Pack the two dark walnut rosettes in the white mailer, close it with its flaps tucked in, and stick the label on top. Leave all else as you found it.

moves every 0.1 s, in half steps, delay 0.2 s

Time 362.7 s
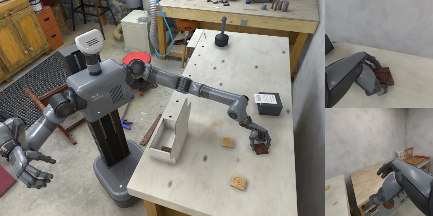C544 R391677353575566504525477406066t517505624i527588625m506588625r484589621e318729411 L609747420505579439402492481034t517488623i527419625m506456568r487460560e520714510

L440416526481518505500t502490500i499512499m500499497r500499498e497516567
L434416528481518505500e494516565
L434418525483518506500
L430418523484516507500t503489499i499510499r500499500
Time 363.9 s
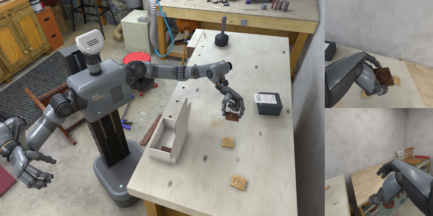C544 R391677353575566504525477406066t517505624i527588625m506588625r484589621e318729411 L565696433477556421403479513035t518489624i527420625m506455563r486457557e518714541

L411430517496506507500e503482506
L412434515e505472507
L409436516500504504500e507468504
L405440514502504505500e509464496
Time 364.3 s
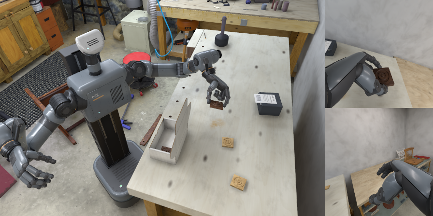C544 R391677353575566504525477406066t517505624i527588625m506588625r484589621e318729411 L546681437472553420405476517035t518489624i527420625m506455563r486457557e519710544

L404448513505502503500e511458492
L401456514510500503500e512450491
L395466513512500502500
L393478512517502498500
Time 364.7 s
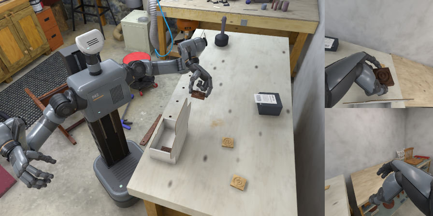C544 R391677353575566504525476406066t517505624i527588625m506588625r484589621e318729411 L528670440470554421405473518035t518489624i527420625m506455563r486457557e520703543

L398506507523502495500e502424497
L406536505528504490500e497426501
L430568502532506488500e496448495
L454590497532506483500e496460500
